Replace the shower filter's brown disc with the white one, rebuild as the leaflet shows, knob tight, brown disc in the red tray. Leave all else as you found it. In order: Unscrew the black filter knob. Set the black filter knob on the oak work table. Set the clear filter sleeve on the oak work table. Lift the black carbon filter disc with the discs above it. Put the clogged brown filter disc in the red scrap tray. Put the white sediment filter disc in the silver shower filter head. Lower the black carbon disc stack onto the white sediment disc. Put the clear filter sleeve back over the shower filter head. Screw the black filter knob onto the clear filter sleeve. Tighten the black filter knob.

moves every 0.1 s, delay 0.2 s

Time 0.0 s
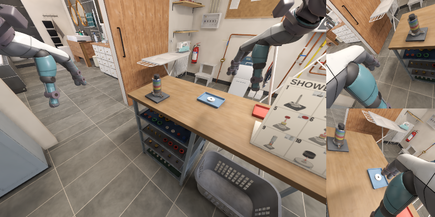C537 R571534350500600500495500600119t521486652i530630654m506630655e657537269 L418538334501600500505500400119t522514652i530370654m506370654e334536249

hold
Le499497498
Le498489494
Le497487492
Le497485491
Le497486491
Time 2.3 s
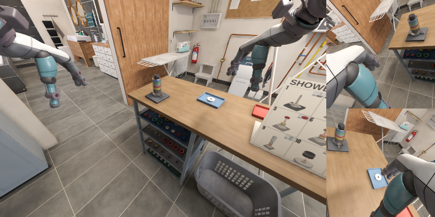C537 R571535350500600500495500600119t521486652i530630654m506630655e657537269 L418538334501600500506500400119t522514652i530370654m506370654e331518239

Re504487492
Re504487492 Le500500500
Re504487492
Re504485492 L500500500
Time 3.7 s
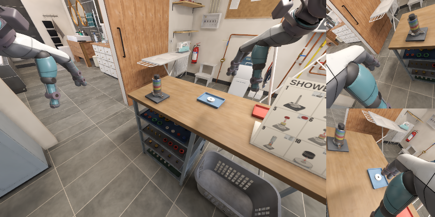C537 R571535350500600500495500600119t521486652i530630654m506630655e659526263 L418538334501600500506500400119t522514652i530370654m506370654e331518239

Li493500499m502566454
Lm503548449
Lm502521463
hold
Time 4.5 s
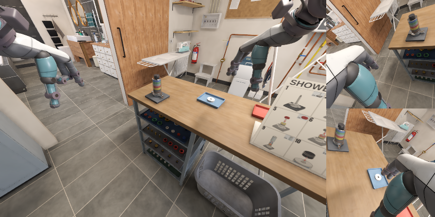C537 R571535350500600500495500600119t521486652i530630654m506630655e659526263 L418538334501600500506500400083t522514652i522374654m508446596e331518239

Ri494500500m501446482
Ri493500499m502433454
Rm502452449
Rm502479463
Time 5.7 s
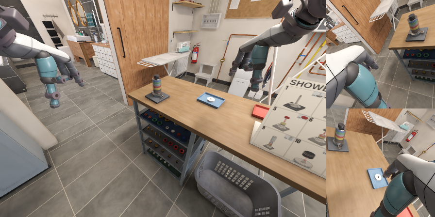C537 R571535350500600500495500600083t521486652i522625654m508554593e659527263 L418538334501600500506500400084t522514652i522374654m508445593e331518239

B504509494
B505511493
B506513491
B506515490
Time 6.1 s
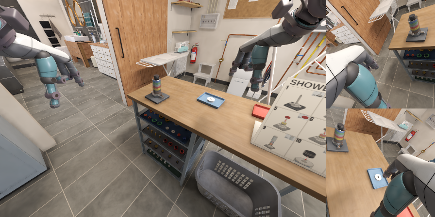C537 R571535350500600500495500600083t521486652i522625654m508554593e659527263 L418538334501600500506500400084t522514652i522374654m508445593e331518239

B507517489
B508519488
B509521486
B509522485
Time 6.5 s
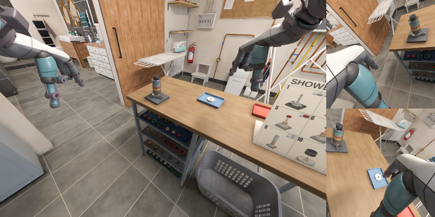C537 R571535350500600500495500600083t521486652i522625654m508554593e660527264 L418538334501600500506500400084t522514652i522374654m508445593e332518238

B510523485
B511525484
B512527483
B512529481
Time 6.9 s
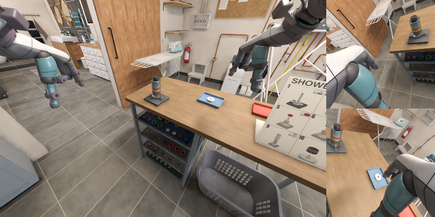C537 R571535350500600500495500600083t521486652i522625654m508554593e659527263 L418538334501600500506500400084t522514652i522374654m508445593e331518239

B513530480
B514531479
B515532479
B515533478
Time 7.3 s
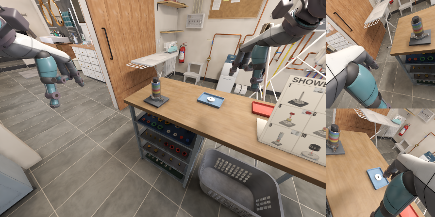C537 R571535350500600500495500600083t521486652i522625654m508554593e660527263 L418538334501600500506500400084t522514652i522374654m508445593e332518240

B515535477
B516536476
B516537476
B517538475
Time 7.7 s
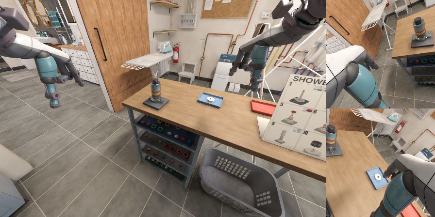C537 R571535350500600500495500600083t521486652i522625654m508554593e661527264 L418538334501600500506500400084t522514652i522374654m508445593e333518237

B517539474
B518540473
B518541473
B519542473
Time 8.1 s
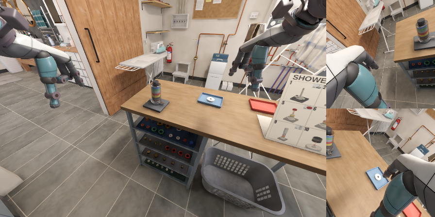C537 R571535350500600500495500600083t521486652i522625654m508554593e659527263 L418538334501600500506500400084t522514652i522374654m508445593e331518239

B519542472
B519543472
B519543472
B519543471
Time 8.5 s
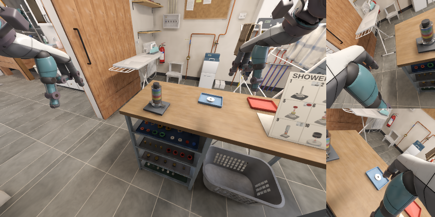C537 R571535350500600500495500600083t521486652i522625654m508554593e661527264 L418538334501600500506500400084t522514652i522374654m508445593e333518237

B520544471
B520544471
B520544471
B520544471
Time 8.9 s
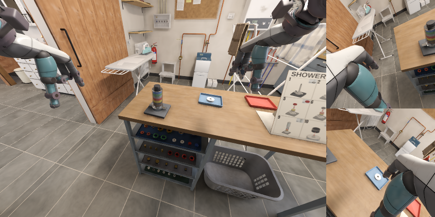C537 R571535350500600500495500600083t521486652i522625654m508554593e661527264 L418538334501600500506500400084t522514652i522374654m508445593e333518237

B520545471
B520544471
B519544470
B519544471
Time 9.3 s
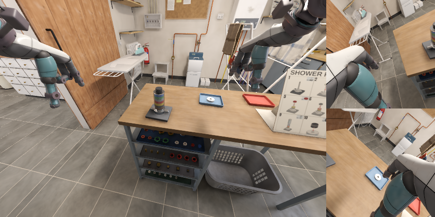C537 R571535350500600500495500600083t521486652i522625654m508554593e660527263 L418538334501600500506500400084t522514652i522374654m508445593e332518239

B519544471
B520543472
B519542472
B519542472
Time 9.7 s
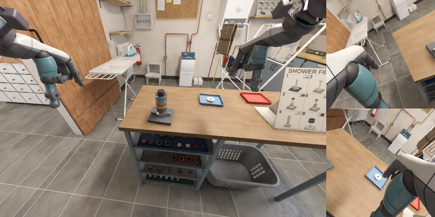C537 R571535350500600500495500600083t521486652i522625654m508554593e661527264 L418538334501600500506500400084t522514652i522374654m508445593e333518237

B518541473
B518540473
B518539474
B517539474
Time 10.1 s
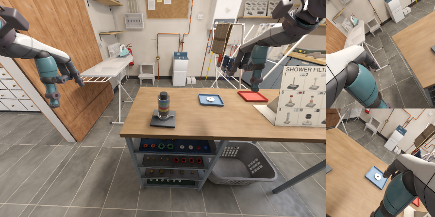C537 R571535350500600500495500600083t521486652i522625654m508554593e660527263 L418538334501600500506500400084t522514652i522374654m508445593e332518239

B517538475
B516537476
B516536477
B515535477
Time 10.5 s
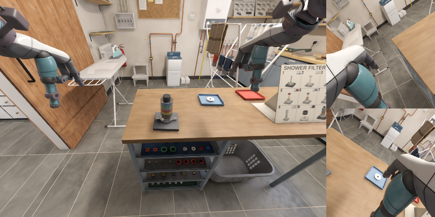C537 R571535350500600500495500600083t521486652i522625654m508554593e661527264 L418538334501600500506500400084t522514652i522374654m508445593e333518237

B515533478
B514532479
B513531480
B513530480
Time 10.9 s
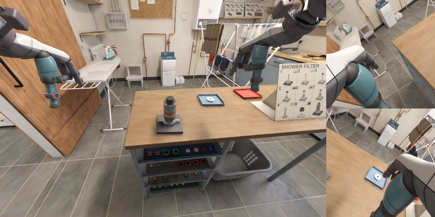C537 R571535350500600500495500600083t521486652i522625654m508554593e661527264 L418538334501600500506500400084t522514652i522374654m508445593e333518238

B512528481
B512526483
B511524484
B510523485
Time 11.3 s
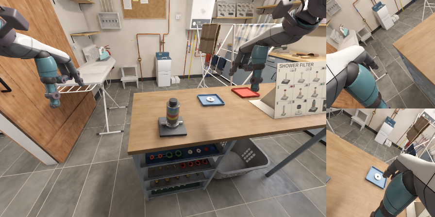C537 R571535350500600500495500600083t521486652i522625654m508554593e661526264 L418538334501600500506500400084t522514652i522374654m508445593e333518238

B509522486
B508520487
B508518488
B507516489
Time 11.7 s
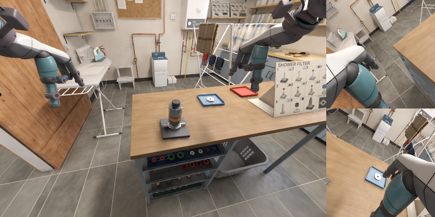C537 R571535350500600500495500600083t521486652i522625654m508554593e660527263 L418538334501600500506500400084t522514652i522374654m508445593e332518238

B506514491
B505513492
B505511493
B504509494
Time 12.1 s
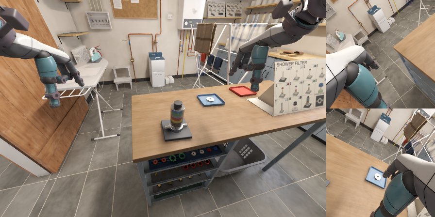C537 R571535350500600500495500600083t521486652i522625654m508554593e660526263 L418538334501600500506500400084t522514652i522374654m508445593e332518239

B503507495
B502505497
B501503498
hold
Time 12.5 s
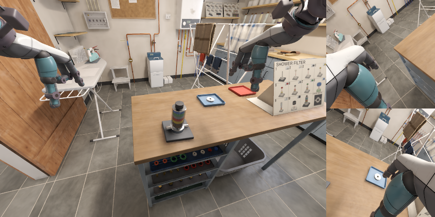C537 R571535350500600500495500600083t521486652i522625654m508554593e660526263 L418538334501600500506500400084t522514652i522374654m508445593e332518239

hold
hold
hold
hold
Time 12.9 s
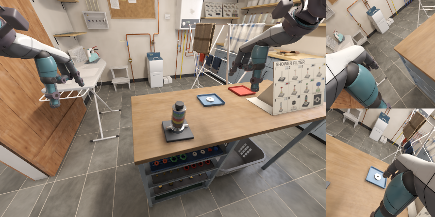C537 R571535350500600500495500600083t521486652i522625654m508554593e659527263 L418538334501600500506500400084t522514652i522374654m508445593e331518239

Ri499499500 L501500500i500501500
R500502500500500502500t500503501i499496500 L505500500500502500500t500497501i500504501
R500505500500500505500t500507501i500493500 L512501501500505500500t500493501i500506500
R499509500499499509500t500510501i500493499 L524502503500509500500t500490501i499506499
R499514499499499513500t500511501i500493499 L535502504500513500500t499489501i499507499
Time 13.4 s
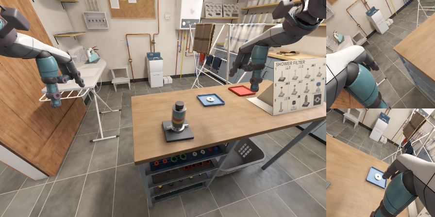C537 R571535350499600500495500600079t521488652i521619656m508554593e660527263 L420538334501600500504500400079t522512652i522381656m508445593e332518240

R499518500499499517500t500510500i500493499 L544502505500517500500t500490500i500508499
R499521499499499519500t500510500 L549502505500519500500t500490500i500509500e513491530
R499521499498499520500t500511500i500495500 L551503505500519500500t500489500i500510500e515490532
R498521499498499520500t500503500i500495500 L551503505500519500500t500489500i500510500e518492535
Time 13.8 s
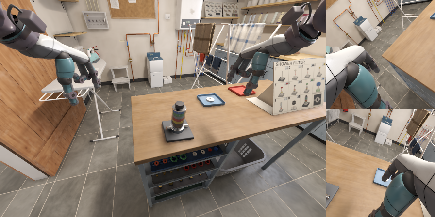C537 R570541350480598499493500600061t522501653i521610655m508554593e663530256 L434539335500600500485500401061t521499654i521390655m508445593e335517248

R498521500499499520500t500517500i501479499m500500497 L551504505500519499500t500489500i500511500e520495536
R498521500499499520500t500501500i500498500m501500500 L551504506500520499500t500490500i500505500e520495535
R498522499499499517500t500503500i500499500m500500501 L550503505500520499500t500490500i500505500
R497522499499500513500t500495499i500510500 L551502505500520499500t500498500i500505500
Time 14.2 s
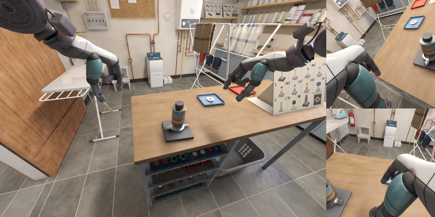C537 R567549349456590496491501600041t522514654i522596654m508555591e667533244 L454540337500600500459500409041t521485653i521403655m508445593e342513262

R497521499500500507500i500505500 L551503505500519499500t501485498i502521497m500500497
R497517500t500498500 L551504506500519499500t500501500i500502500m500500501e529499537
R498510500 L550504506500519499500t500498500i500499500m500500501e530498535
L550503506500520499500t500504500i499490501e534500536
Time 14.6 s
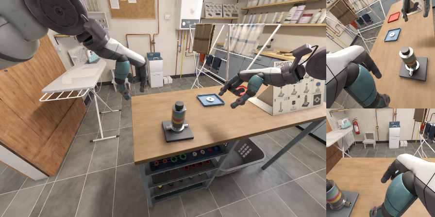C537 R566557349443582495491500600048t522511653i522605655m508554593e669534237 L475542340500600500436500423023t522474653i523416654m508446591e351512277

L551503505500520500500t500501500e535502536
L551503505500519499500e537504535
L551503505500519499500e540504534
L549504505500519499500e539505531
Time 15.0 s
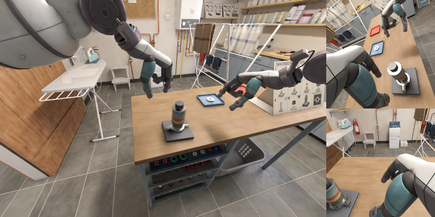C537 R565558349443582495491500600049t522510653i522605655m508554593e669534236 L495543342499600500418499443030t522477653i522407655m508446593e365512292

L540508504500516499500e533507525
L528511503500511500500e523511518
L514514502500506500500e512511510
R499500499 L505514500e504509504
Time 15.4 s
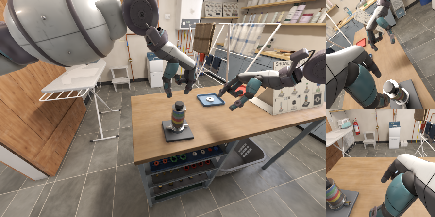C537 R565558349443582495491500600049t522510653i522605655m508554593e668535236 L513545344500600500406499465031t522477653i522407655m508446593e380513304

L501509500500500499500
hold
L500500500
hold
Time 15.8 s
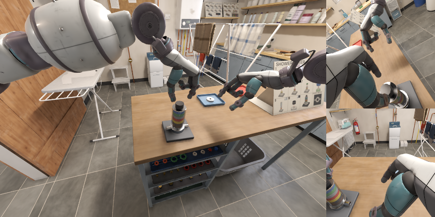C537 R565558348443582495491500600049t522510653i522605655m508554593e669534236 L516549344500600500405500468031t522477653i522407655m508446593e383517307

hold
L499503500
L499508500
L498515499
L498519499
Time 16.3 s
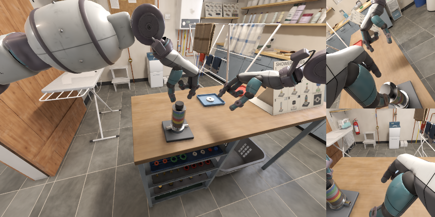C537 R565558348443582495491500600049t522510653i522605655m508554593e669534236 L516550344500600500405500468031t522477653i522407655m508446593e383517307

L498517499
L499512500
hold
L500503499
